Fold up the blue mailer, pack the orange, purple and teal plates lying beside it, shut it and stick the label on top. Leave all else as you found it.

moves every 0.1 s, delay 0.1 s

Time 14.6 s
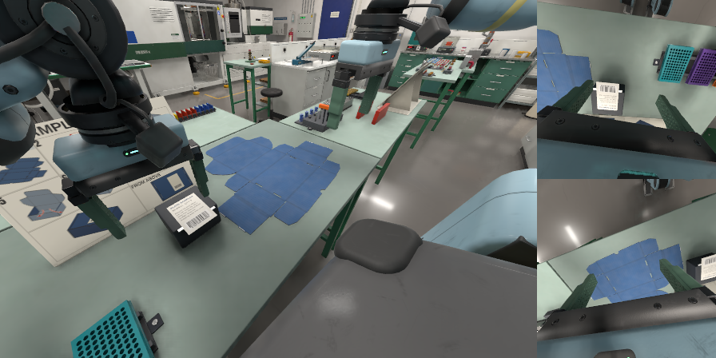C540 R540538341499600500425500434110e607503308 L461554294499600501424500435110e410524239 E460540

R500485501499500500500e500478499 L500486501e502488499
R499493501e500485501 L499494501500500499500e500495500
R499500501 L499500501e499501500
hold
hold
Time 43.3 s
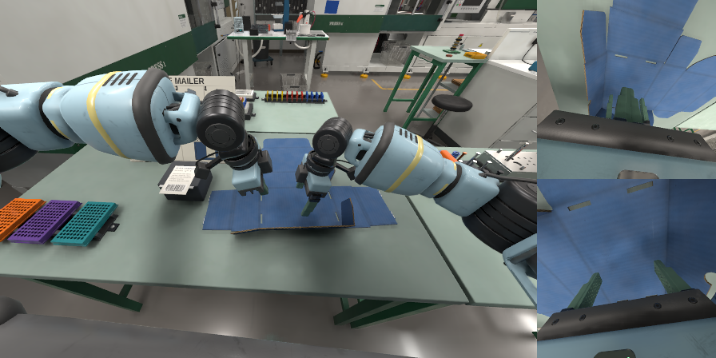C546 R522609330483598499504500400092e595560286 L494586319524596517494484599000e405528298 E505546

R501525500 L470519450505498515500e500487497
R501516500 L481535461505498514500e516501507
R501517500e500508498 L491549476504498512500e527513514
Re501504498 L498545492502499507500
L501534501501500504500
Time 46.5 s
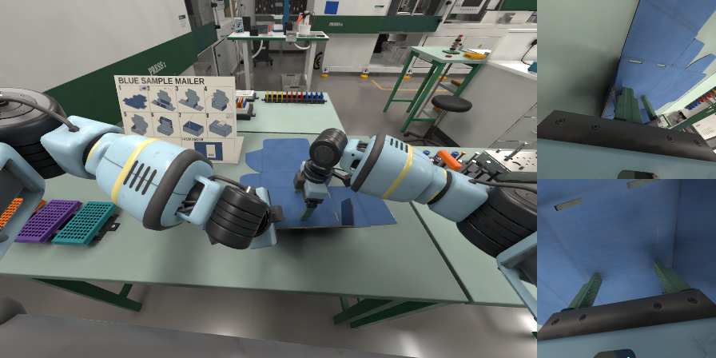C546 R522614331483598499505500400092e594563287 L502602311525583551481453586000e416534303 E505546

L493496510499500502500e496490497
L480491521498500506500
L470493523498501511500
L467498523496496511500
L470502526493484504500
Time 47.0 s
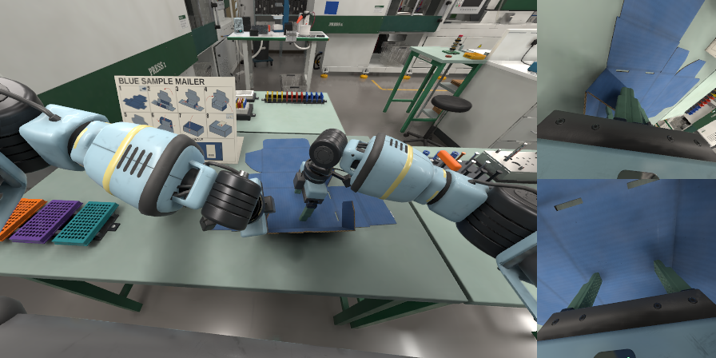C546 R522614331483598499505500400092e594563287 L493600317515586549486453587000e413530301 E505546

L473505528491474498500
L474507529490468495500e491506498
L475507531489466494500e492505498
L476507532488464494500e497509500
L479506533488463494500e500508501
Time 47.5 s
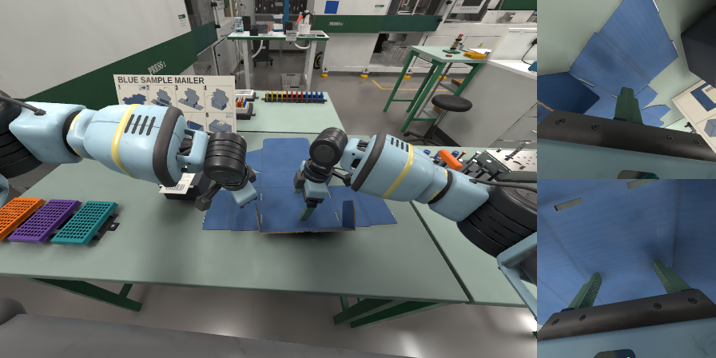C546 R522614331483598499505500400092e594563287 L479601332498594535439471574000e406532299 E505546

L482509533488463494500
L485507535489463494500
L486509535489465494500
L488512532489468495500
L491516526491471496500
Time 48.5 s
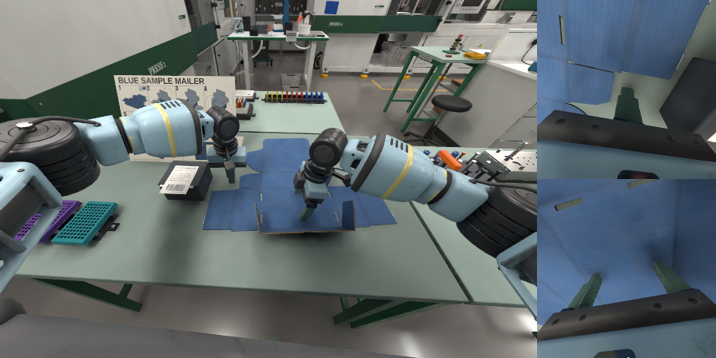C546 R522613331483598499505500400092e594563287 L467614356497600500400497496000e415544303 E505546

L500506502
L500504502500500500500
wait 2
L506504502
L512503503
L516503503
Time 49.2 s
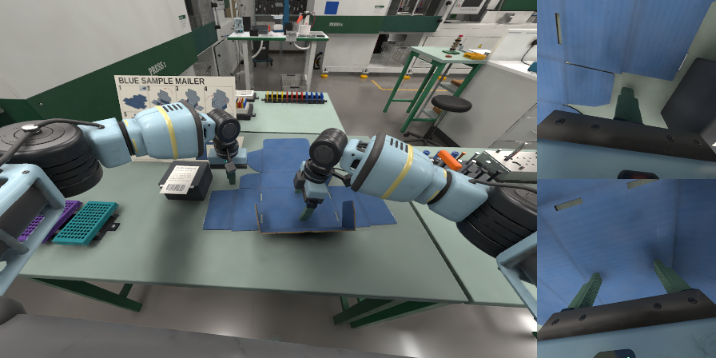C546 R522613331483598499505500400092e594563287 L468615356497600500400497496000e415545303 E505546

L514503502
L509501501
L505498501
L505494501
L506491501
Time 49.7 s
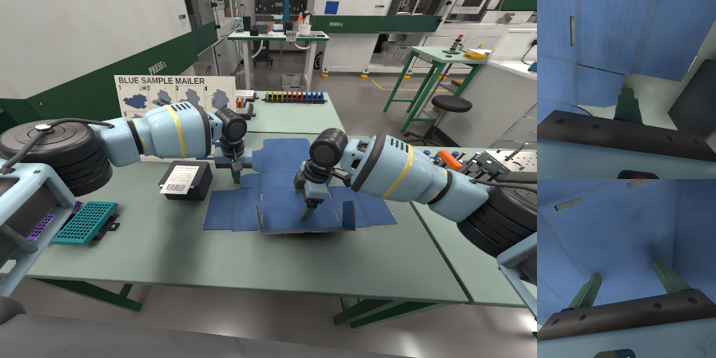C546 R522613331483599499505500400092e594563287 L471614356496600500400496495000e419545304 E505546

L507489502
L509487502
L513484502
L517481502e510488501
L524482502
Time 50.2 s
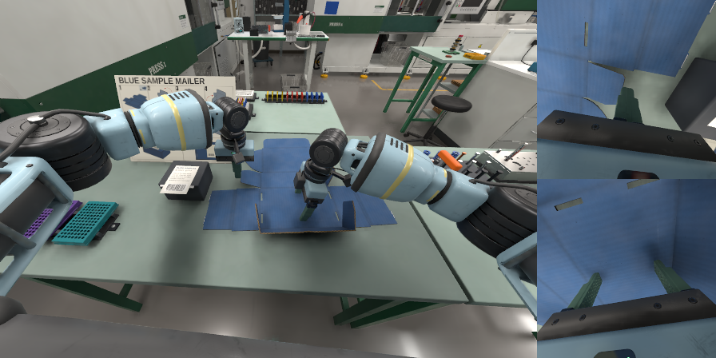C546 R522614331483599499505500400092e595563287 L474606356496600500400496495000e420543304 E505546

L530484502500503499500
L534491502499515499500
L535499503499528499500
L532503504499534499500
L529509503499535499500
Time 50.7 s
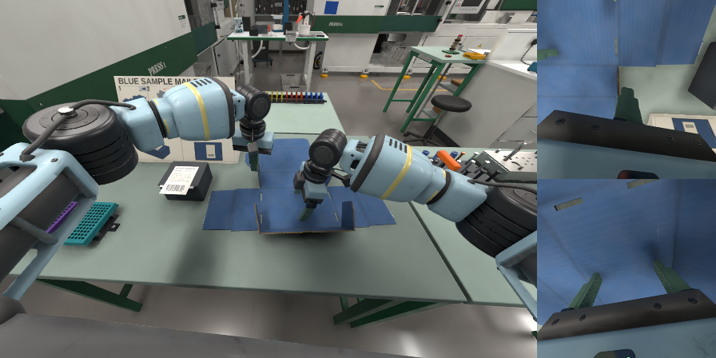C546 R522614331482598499505500400092e594563287 L489600357496600500403497523000e432540305 E505546

L526515502499534500500e526506498
L521519502499534500500
L516519503499535500500
L511519502499534500500
L507517502499534500500
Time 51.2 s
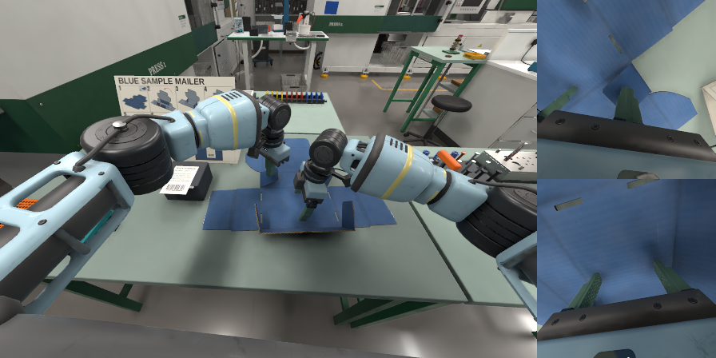C546 R522614331483598499504500400092e594563287 L500608358496600500437498578000e446545305 E505546

L505513502499534499500
L504507502499535499500
L503501502500532500500e503497500
L499491501500520500500
L494480501500507500540
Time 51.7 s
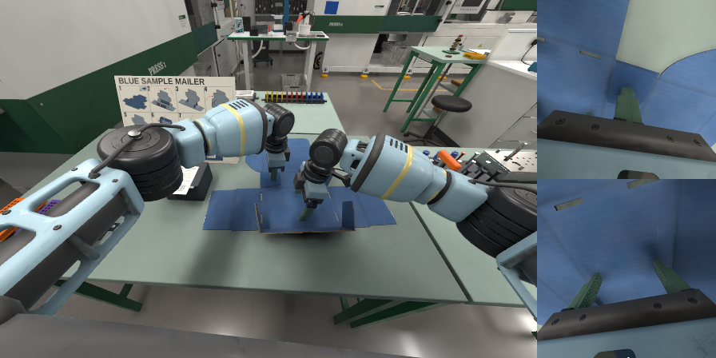C546 R522614331483598499504500400092e594563287 L503611358497600500493500600000e449548304 E505546

L486476502500501500540
L480476502499499500540
L475482501499499500540
L474490500500500500540
L482499500500500498540
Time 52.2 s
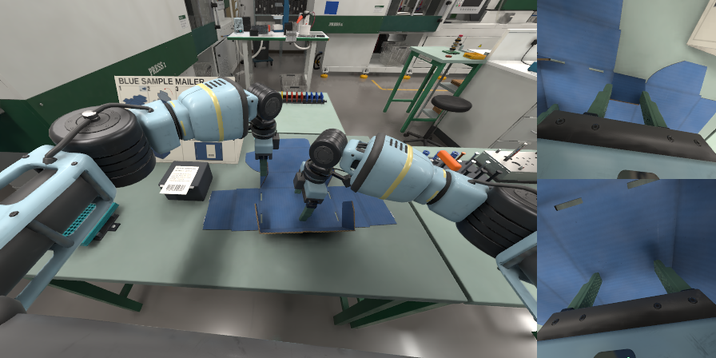C546 R522614331482598499504500400092e594563287 L493599357497600500496499600057e439541306 E505546

L493505501499500497540
L499511500499500498532
L501513499e497503500
L501510500
hold
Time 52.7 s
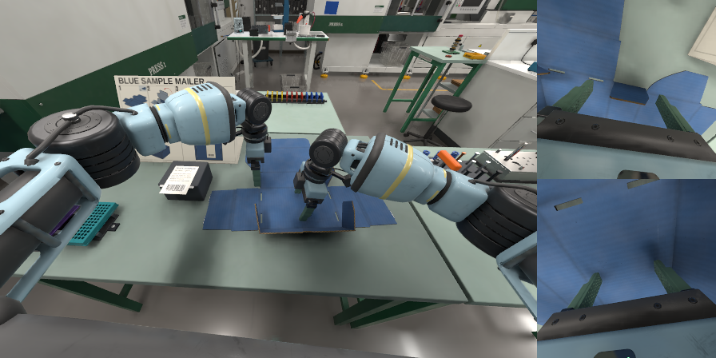C546 R522613331483598499504500400092e594563287 L490602356500600500496500600110e432542305 E505546

hold
L500501501
hold
L500502502
L502506502
L503509501
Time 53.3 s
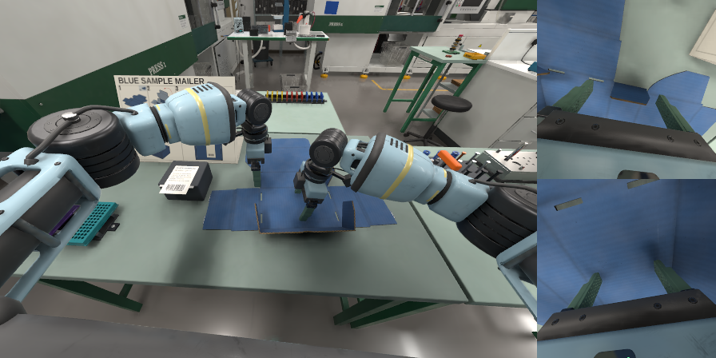C546 R522613331483598499504500400092e594563287 L490602356500600500496500600110e432542305 E505546

L502507494
L501502488
L501494488498500499500
L501489490496500499500
L501487487494500500500
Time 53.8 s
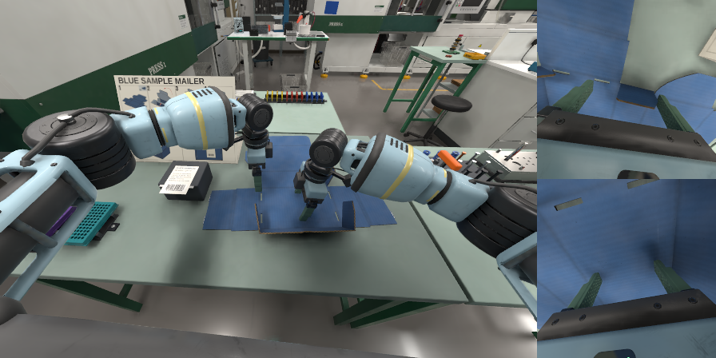C546 R522613331483598499504500400092e594563287 L491603352500600500496500600110e429542305 E505546

L502485484494501500500
L502486479493501500500
L502487476492500500500e495492499
L501491475492500500500e494493499
L501496475493500500500
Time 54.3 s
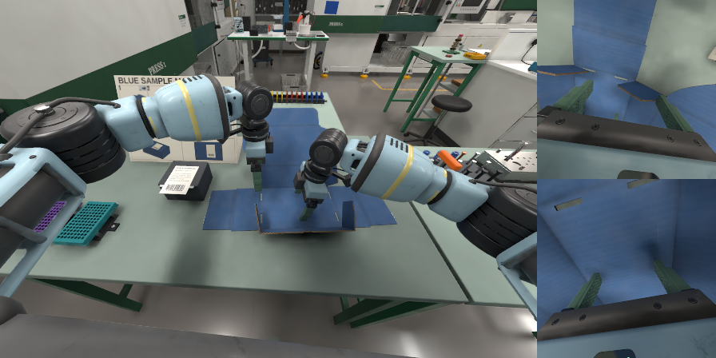C546 R522614331483598499504500400092e594563287 L491595343501600491496509600110e427538305 E505546

L501501476495500500500
L501505478496501500500
L501507481
L502509484
L501508491
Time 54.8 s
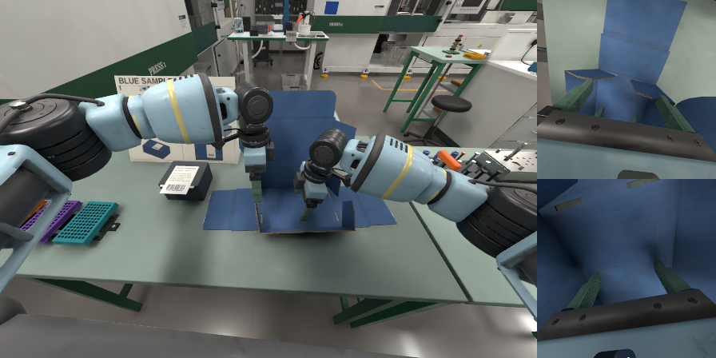C546 R522614331483598499504500400092e594563287 L491593332501599487496513599110e422537304 E505546

hold
hold
L500508496500500500500
L499509493503500500500
L499509496
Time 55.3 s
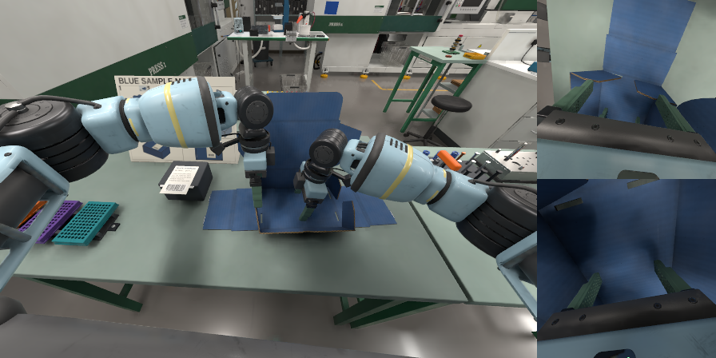C546 R522614331483598499504500400092e594563287 L492594328501599488496512599110e420538304 E505546

L500509501498500501482
L501510504
L501511506499500500477
L502511506502500500500
L503510506506500500489e501498500
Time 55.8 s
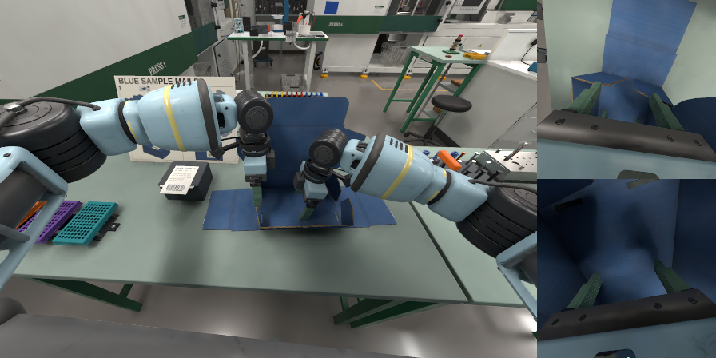C546 R522614331483598499504500400092e594563287 L491595329501600490496510599079e420538304 E505546

L504512507509500500500e498496499
L504512506511500500486
L503513502507500501500
L503511500502500500495
L502512499499500500500
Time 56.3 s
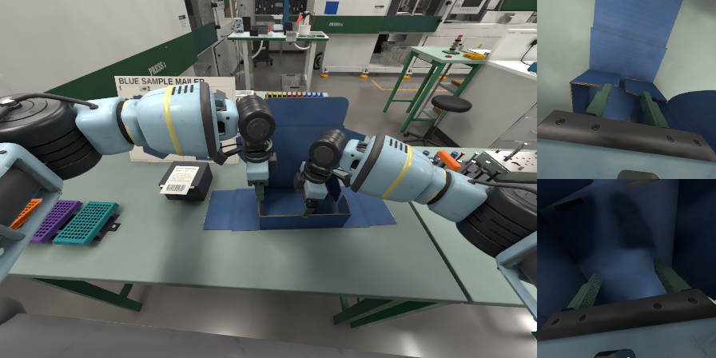C546 R522614331483598499504500400092e594563287 L493597332500600505496495600052e420536304 E505546

L501513500
hold
hold
R503505501 L501513499
R505491501500500499460
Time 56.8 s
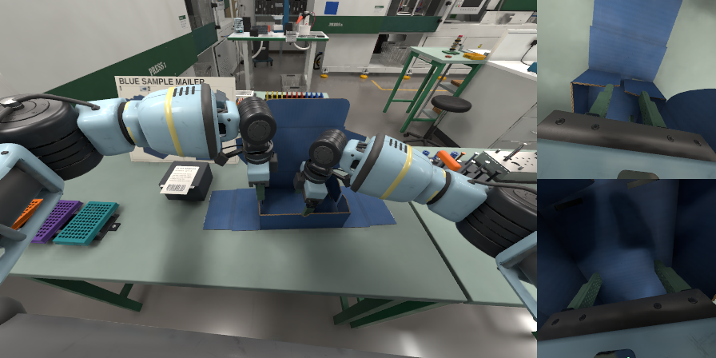C546 R522614331483598499504500400092e594563287 L493597332500600506496494600046e420536304 E505546

R508470502500500498460
R511452503501500498460
R519451502500500496460
R528457502500500494465
R541473502500500494500e520480492
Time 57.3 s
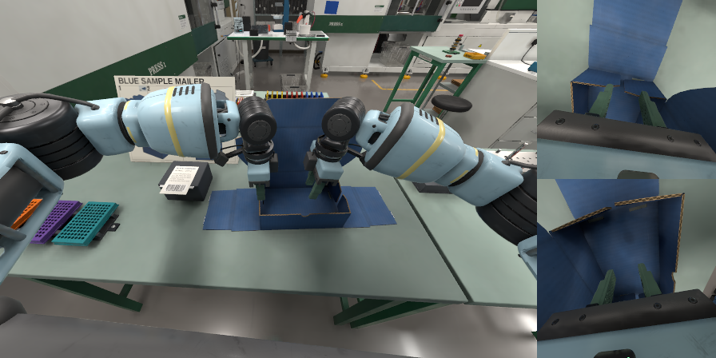C546 R529594331488599500505500400033e597554287 L493597332501600506496494600046e420536304 E505546

R553490502500500494500e527488486
R557504501499500494500e529497482
R551513501500500495500e526502482
R533528501500500496500
R513537501500500497500
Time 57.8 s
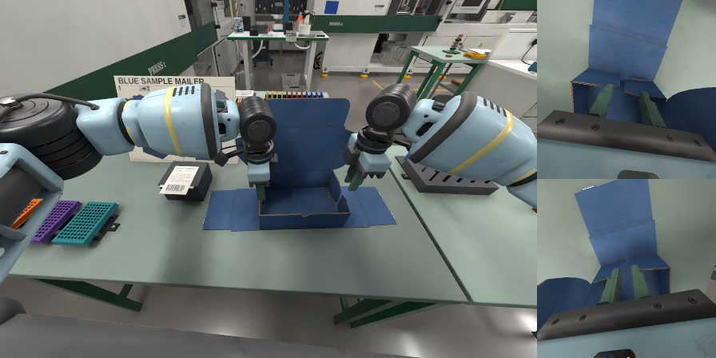C546 R556593332498600501504501400020e610549279 L493597332501600506496494600046e420536304 E505546

R495527501
R484512501
R481504500
R486502500
R495501501
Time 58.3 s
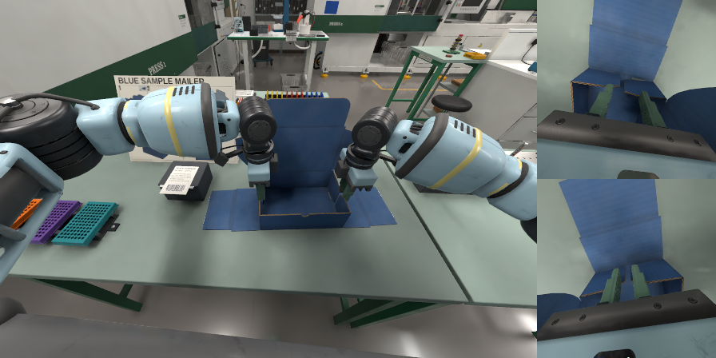C546 R551603332500600500504500400020e609554280 L493597331501600506496494600046e420536303 E505546

R504501501
R510501501
R513501500
R518500499500502500500
R523500499500506500480
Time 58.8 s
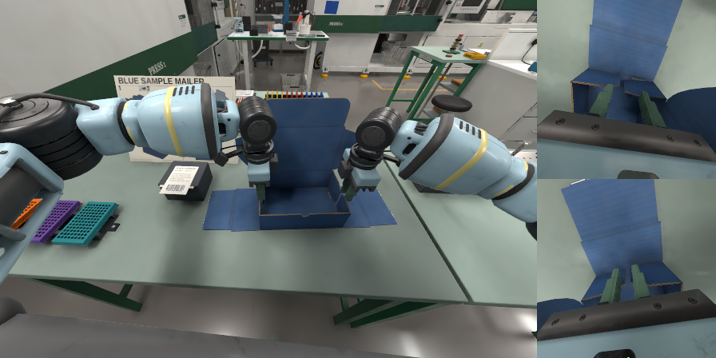C546 R555603331500600501504501400020e610554279 L493597331501600506496494600046e420536303 E505546

R528501499501515501500e518496486
R531501499501524501500
R533501500502530501500
R533501502502533501500
R534501503502535501500
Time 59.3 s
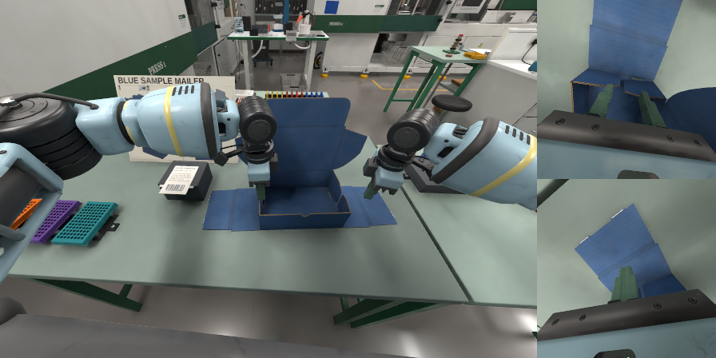C546 R571602331499600503465503407000e620553271 L493597331501600506496494600046e420536303 E505546

R534502504503537501500
R534504503503537501500
R533505503503536502500e512499485
R531509503502536502500e510500486
R526515503502534501500e507503489
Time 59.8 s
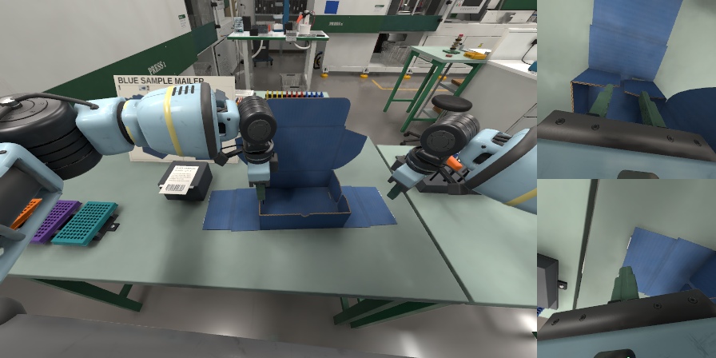C546 R589604332500600508413504451000e627554262 L493597331501600506496494600046e420536303 E505546

R517519502502531501500
R509520501502527501500
R504517501501517500500
R501513502501506500500
R500511501500501500500
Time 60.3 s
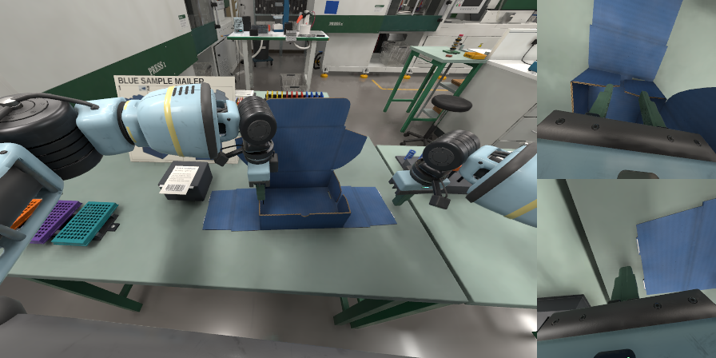C546 R596613333503599511400504495000e629557258 L493597331501600506496494600046e420536303 E505546

R500510501
R500507501500500500500
hold
hold
R492506502
R485505503
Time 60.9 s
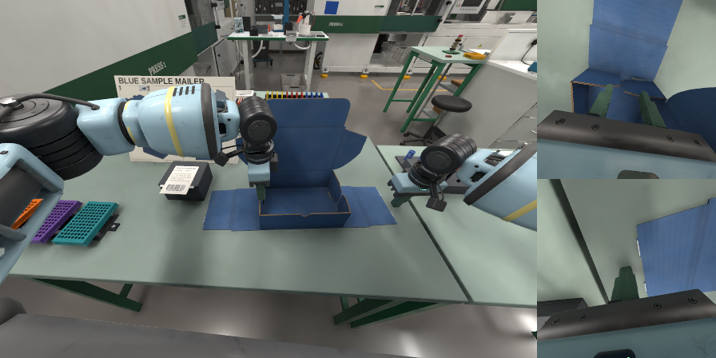C546 R596615333503599511400503496000e629558259 L493597332501600506496494600046e420536304 E505546

R480504503
R483504502
R488503501
R493500501
R494497500500499505500
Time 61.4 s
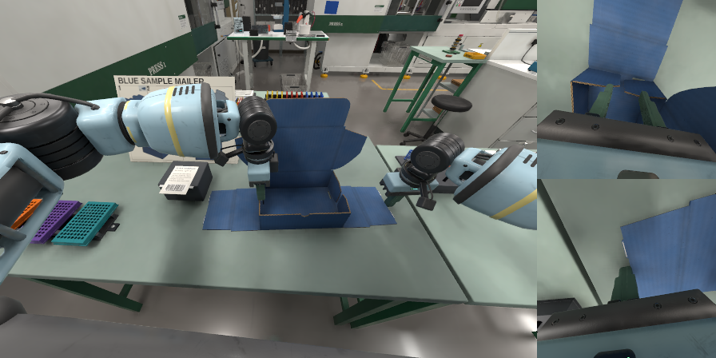C546 R591614334504599511400505497000e627559261 L493597332501600506496494600046e420536304 E505546

R493492500500499510500
R492489501499499514500
R490487501499499518500
R488484501500499521500
R486483501500499522500
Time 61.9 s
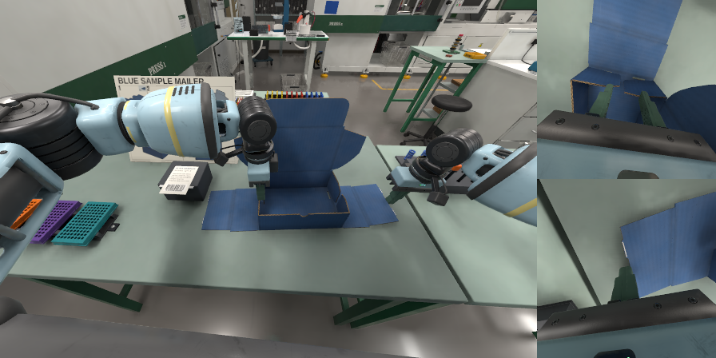C546 R590610333486599510401487496000e629559258 L493597331501600506496494600046e420536303 E505546

R483484501499499521500e503499495
R480485500499499520500
R476486500500500518500
R474489500499500515500
R472495501499499511500
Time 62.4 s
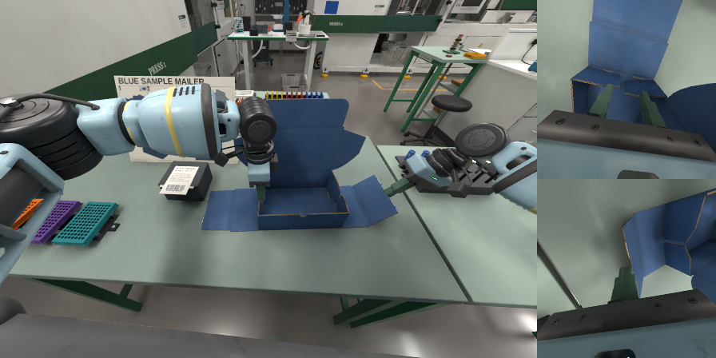C546 R582601333452587509412452496000e631559255 L494597331501600506496494600046e420536304 E505546

R474504501500500506500
R483516500
R492526500500500499500
R497530500500499496500
R499528500500499494500
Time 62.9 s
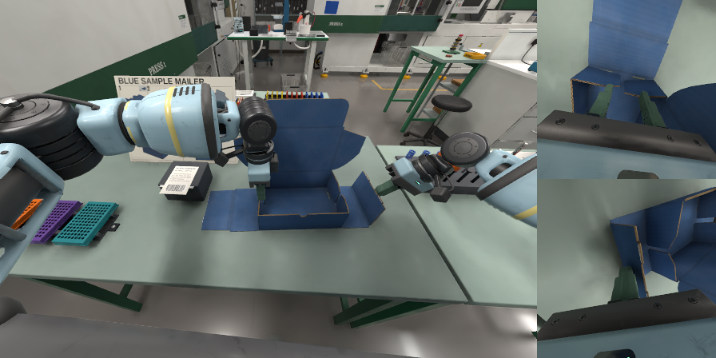C546 R572605333444583508417444497000e629563256 L494597331501600506496494600046e420536304 E505546

R496513501500499494500
R492496501500500495500
R494486500500500496500
R495484499500500496540e501489503
R494485499500500495540
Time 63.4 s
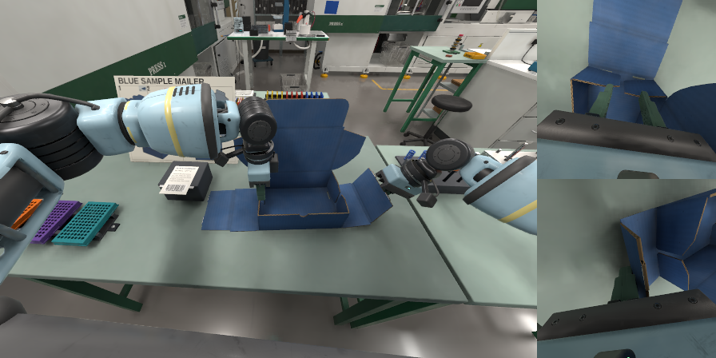C546 R571608333452588508412452496000e628564258 L494597331501600506496494600046e420536303 E505546

R492484498500500495540
R487487497500499496540
R484490497500499497540
R480494497499499500540
R477497497499499505534
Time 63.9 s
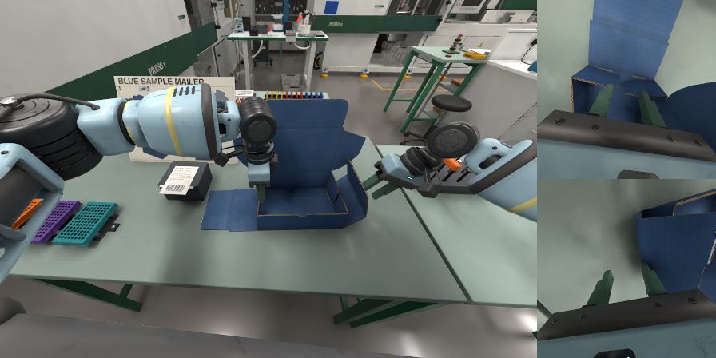C546 R567600332459591510409459496056e628559260 L493597331501600506496494600047e420536304 E505546

R475501502500500512500
R474501507501501517500
R474496507503501511500
R474493504504502501462
R474493501504502493500e493492512
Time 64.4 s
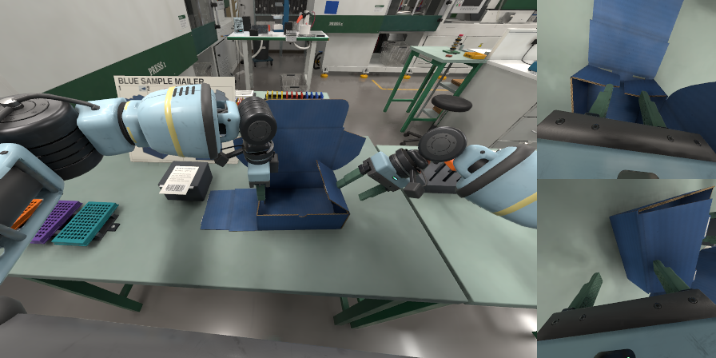C546 R554598332442581511418442496090e625563261 L493597331501600506496494600047e420536304 E505546

R476496500504502490500e492490514
R485499501503502493500
R495501501
hold
hold
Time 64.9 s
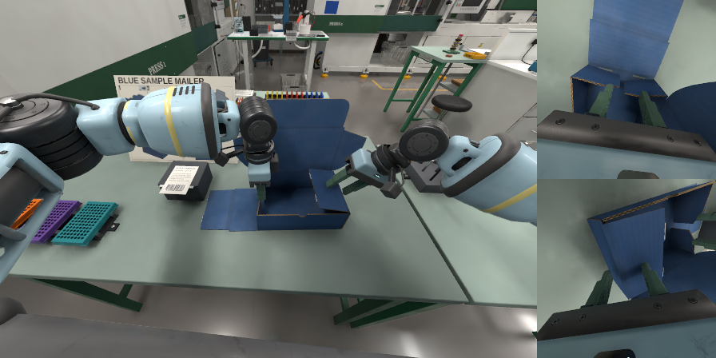C546 R545595332451586518413451496052e623560266 L494597331501600506496494600046e420536303 E505546

R493503499497499494500
R487504497494498489514
R489508498494498485500
R495513500495498482500
R499516501497499481500
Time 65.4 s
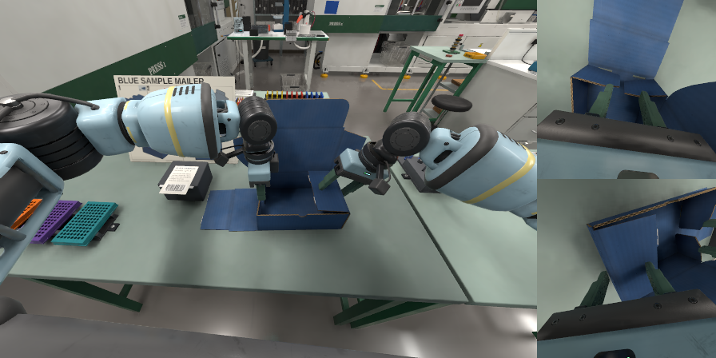C546 R541596331463592511407464497066e617558272 L494597331501600506496494600046e420536303 E505546

R501516501499500481495
R504515501500500482500
R505513501501500482490
R507511501501500482500e484491512
R508510501501499484492
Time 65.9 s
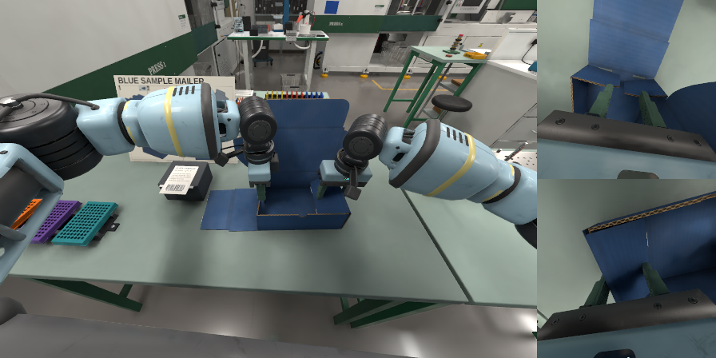C546 R542604331497599510400498497051e607555281 L494597331501600506496494600046e420536303 E505546

R509508501502500491494
R507507501503500497490
R508505502506499500500
R507502501508499500483
R506499501509499502500
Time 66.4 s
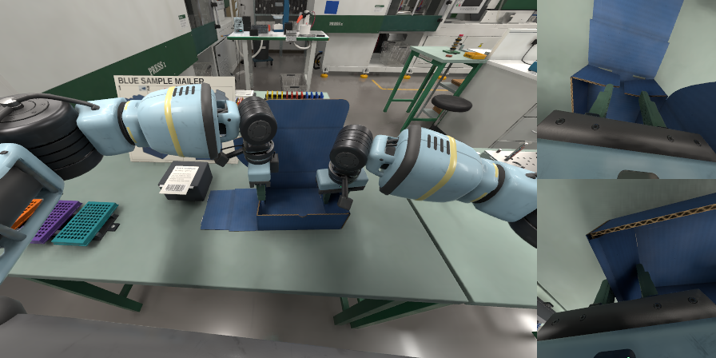C546 R546608331512598516401512496034e606554282 L494597331501600506496494600046e420536303 E505546

R506500502510499503490
R504501503512499503490
R503503505515499502490
R503505507516499501491
R501508507515499500494
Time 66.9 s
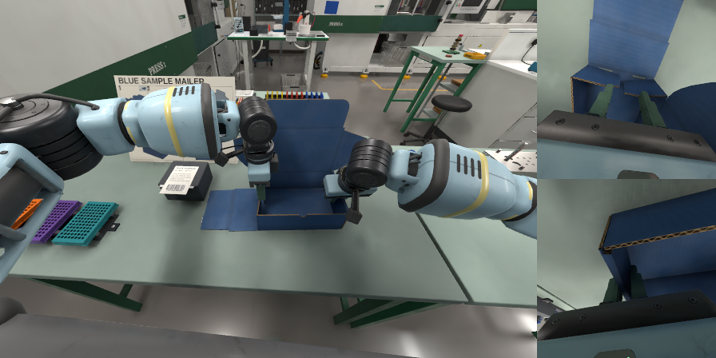C546 R548607332504593537400506496012e614556276 L494597331501600506496494600046e420536304 E505546

R501511507510500498494
R502513506504501497495
hold
R502514505
hold
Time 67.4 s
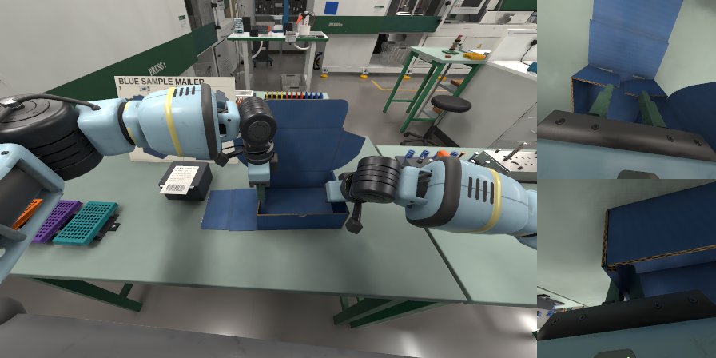C546 R547607333500587549400503495009e617558273 L494597332501600506496494600047e420536304 E505546

hold
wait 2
R502517505500501496509
R502521505
R502526505
R501521503499501497509e495505503
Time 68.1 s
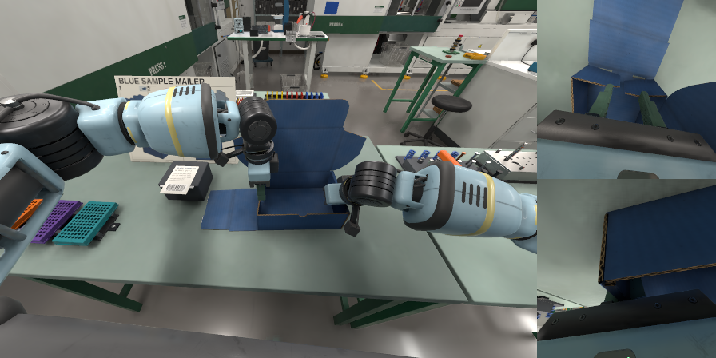C546 R548610334501586550400504496012e617559273 L494597332501600506496494600046e420536304 E505546

R502521502
R501522503
R502522503
hold
hold
